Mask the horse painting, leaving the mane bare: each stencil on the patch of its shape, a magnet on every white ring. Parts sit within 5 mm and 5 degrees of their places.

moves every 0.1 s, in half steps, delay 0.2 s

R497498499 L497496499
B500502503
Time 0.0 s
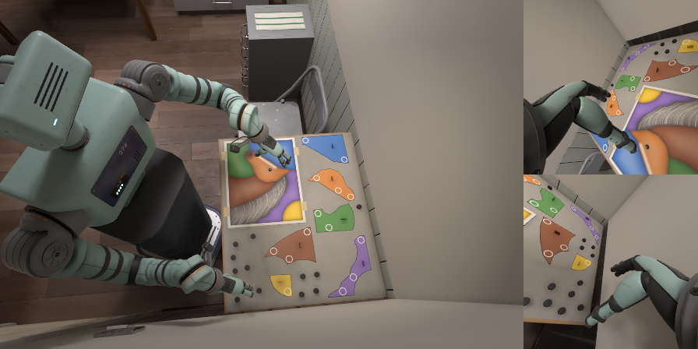C568 R493735259500600499594500466080t513490603i518589604m503590605e417740269 L520720353500600500406500534081t513510603i518411604m503410605e477722415

B502506513
B503511525
B504517537
B506523547
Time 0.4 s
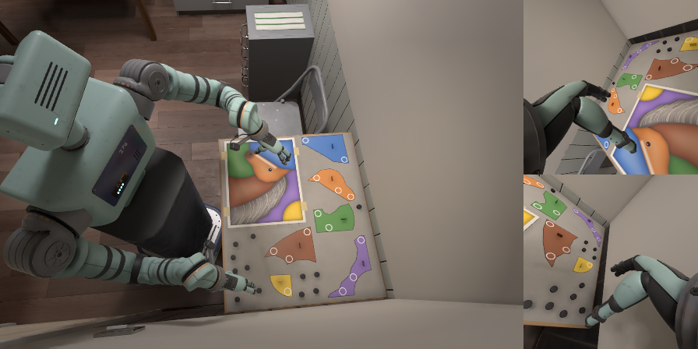C568 R496735262500600500595500469080t513490603i518589604m503590605e419740270 L520719357500600500405500531081t513510603i518411604m503410605e477722417

B507527557
B507530564
B507533569
B507535573
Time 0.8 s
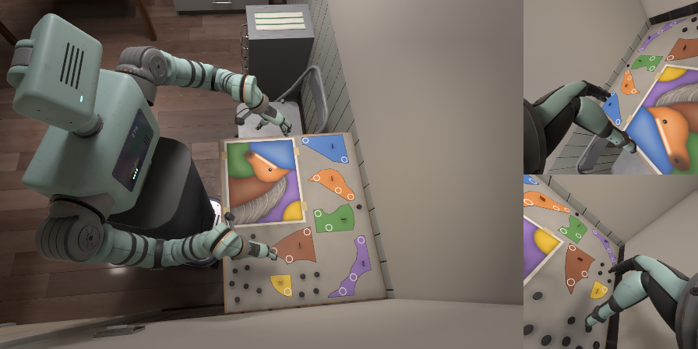C568 R512735287499600499599500484080t513490603i518589604m503590605e433740281 L521720385500600500401500516081t513510603i518411604m503410605e469722435

B507535575
B508535574
B508534571
B507531566
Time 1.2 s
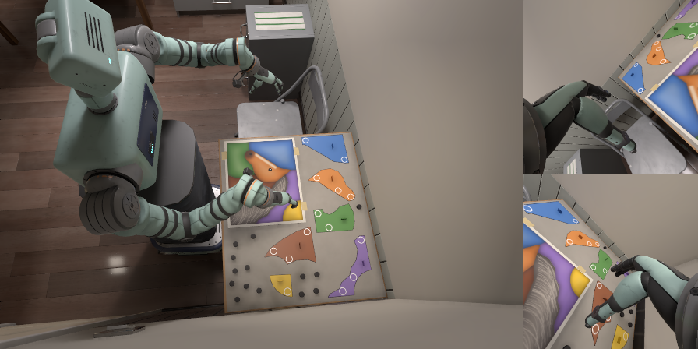C568 R527735326500600499600500507080t513490603i518589604m503590605e451740302 L514720424500600500400500494081t513510603i518411604m503410605e453722460

B506528559
B506524550
B505519539
B503513528
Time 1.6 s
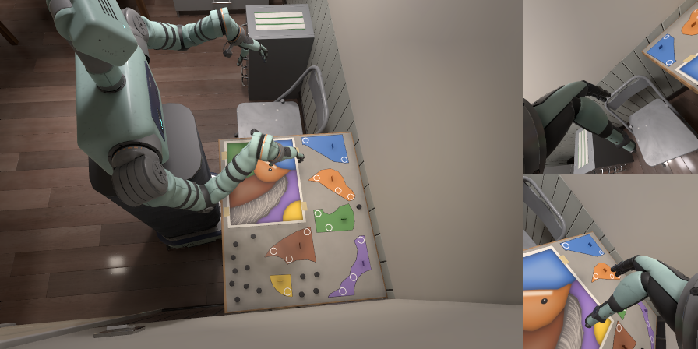C568 R533735363500600499597500526080t513490603i518589604m503590605e464740325 L501720456500600499403500474081t513510603i518411604m503410605e433722480

L500496493 B501507516
hold
hold
hold
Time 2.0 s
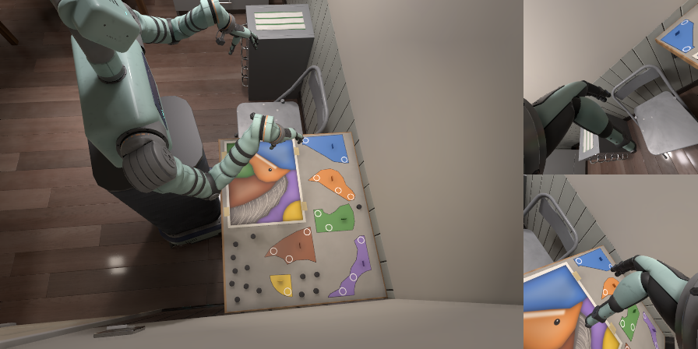C568 R533735376500600499594500533080t513490603i518589604m503590605e468740335 L494720467500600499406500467081t513510603i518411604m503410605e423722487

hold
hold
hold
hold
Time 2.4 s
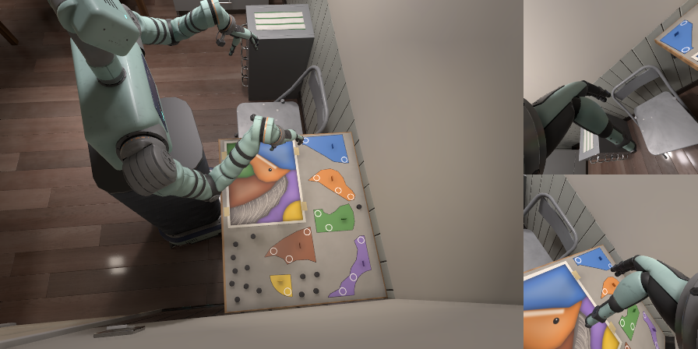C568 R533735375500600499594500533080t513490603i518589604m503590605e468740335 L495720465500600500405500467081t513510603i518411604m503410605e423722487

hold
hold
R498470497e519492507
R499444498e536484514
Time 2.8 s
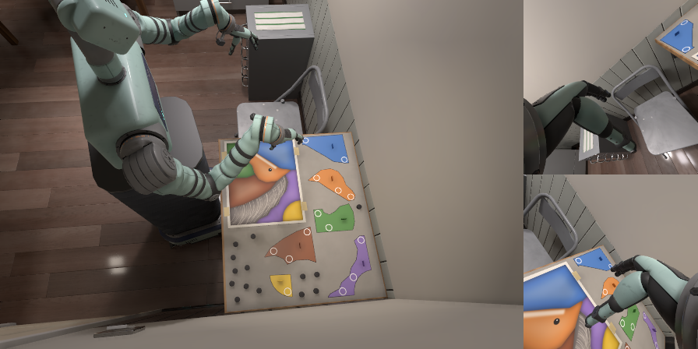C568 R533735376500600499594500533080t513490603i518589604m503590605e468740335 L494720466500600500405500467081t513510603i518411604m503410605e423722487

R500448500e536482514
R499462498e526486509
R499472498e519490507
R498480497e514492503
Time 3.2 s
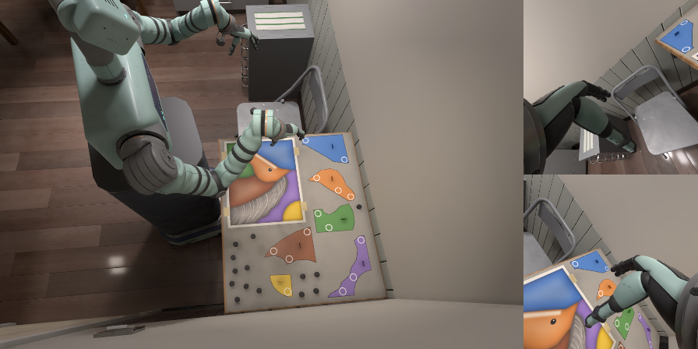C568 R533726375500600499594500533080t513490603i518589604m503590605e473737338 L495720466500600500405500467081t513510603i518411604m503410605e423722487

R498488497e511496498
Re510496493
R497496499
hold
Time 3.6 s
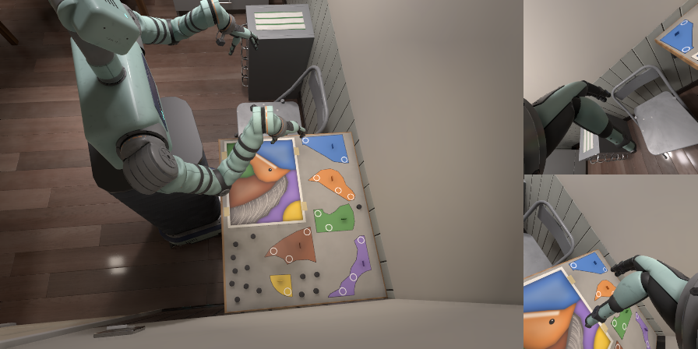C568 R533723375500600499594500533080t513490603i518589604m503590605e476736338 L494720466500600500405500467081t513510603i518411604m503410605e423722487

hold
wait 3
R498496497
R497494495
R498496497
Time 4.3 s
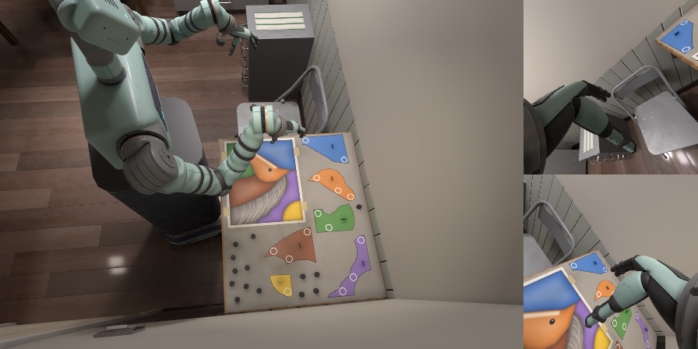C568 R533723375500600499594500533080t513490603i518589604m503590605e477736338 L494720466500600500405500467081t513510603i518411604m503410605e423722487

hold
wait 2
R499504498e510504483 L499504498e495488521
R499516498e520516469 L499516498e490478543
R498530497e525528469 L499528498e490482550
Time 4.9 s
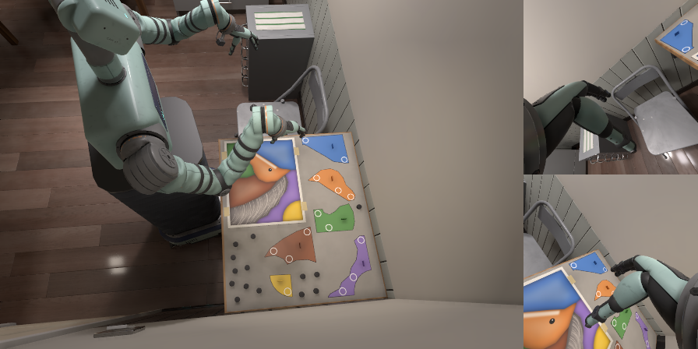C568 R533722375500600499594500533080t513490603i518589604m503590605e477736339 L494720466500600500405500467081t513510603i518411604m503410605e423722487

R499540498e525536469 L499538498e493490546
R502548499e525538462 L499548498e491496540
R499546498e522538468 L499546498e495502532
R498542497501500502500e519538478 L499542498e499508527
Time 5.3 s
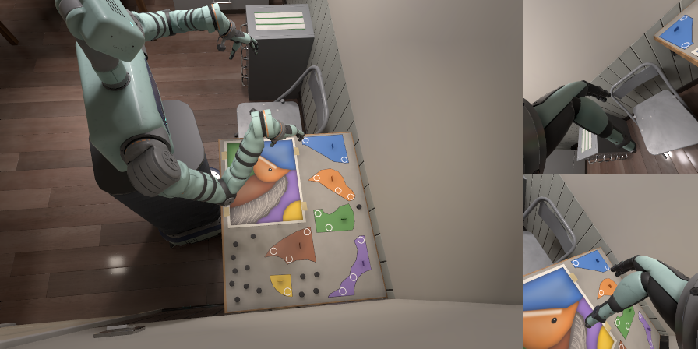C568 R533729375500600499594500533080t513490603i518589604m503590605e481741331 L494727466500600500406500467081t513510603i518411604m503410605e420719497

R498538497e518538483 L499538498e503510522
R499536498e517536486 L499536498498500501500e503512519
R499536498e514536488 L499536498e503512519
R499534498e511540498 L499532498e504512517
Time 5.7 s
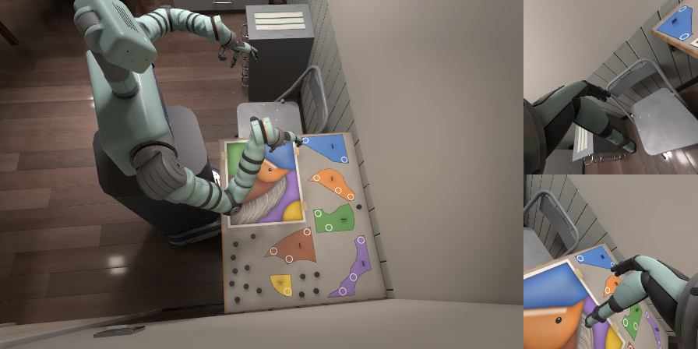C568 R533740375499600499594501533080t513490603i518589604m503590605e485750325 L495738466500600500406500467081t513510603i518411604m503410605e419721503

R499534498e506544505 L499532498e504514517
R499538498e506546505 L497536499e504514517
R497538499e508546502 L496538498e504514517
R496536498e513542498 L498534497e508512516
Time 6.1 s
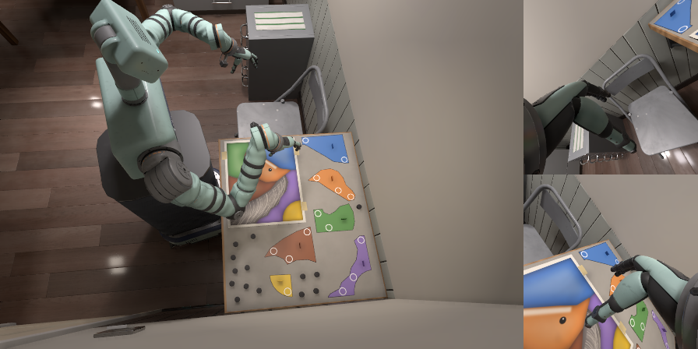C568 R533749375499600499594501533080t513490603i518589604m503590605e488759324 L495746466499600499406499467081t513510603i518411604m503410605e420723507

R498536497e519538489 L498536497e508508516
R499532498e526534485 L499534498e508504516
R502498496 L502498496e502502499
R507502493
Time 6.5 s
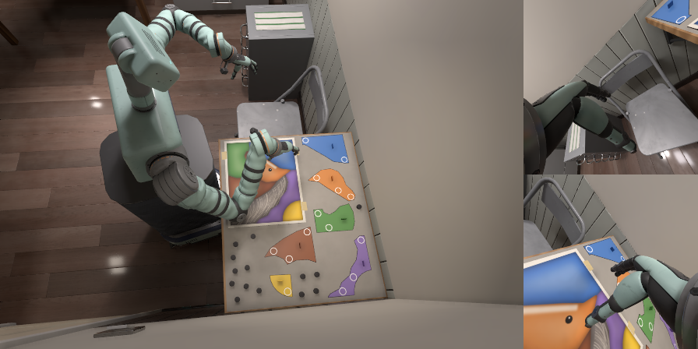C568 R533758375500600499595501533080t513490603i518589604m503590605e490768323 L494755466499600499406499467081t513510603i518411604m503410605e421726511

L502504496
hold
R499500498
hold
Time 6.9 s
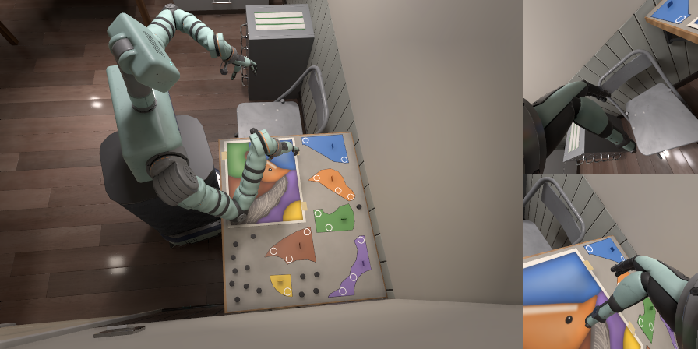C568 R533757375499600499594501533080t513490603i518589604m503590605e490768323 L494755466499600499406499467081t513510603i518411604m503410605e422726511

Re520486472
R499498498e548458431
Re564434413
Re564418416
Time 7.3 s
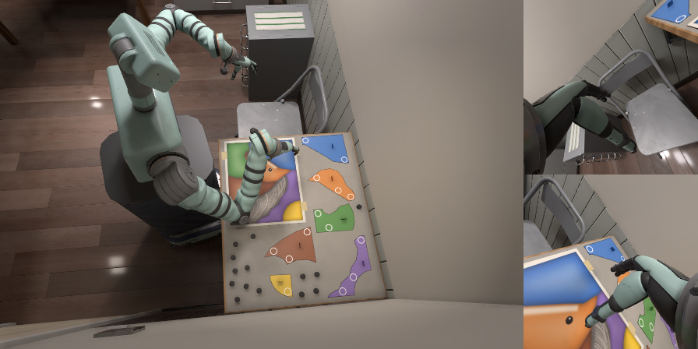C568 R533758375500600499594501533080t513490603i518589604m503590605e492767321 L495755466499600499406499467081t513510603i518411604m503410605e422726511

Re559410424
Re554404437
R497498499e547400449
Re541396460
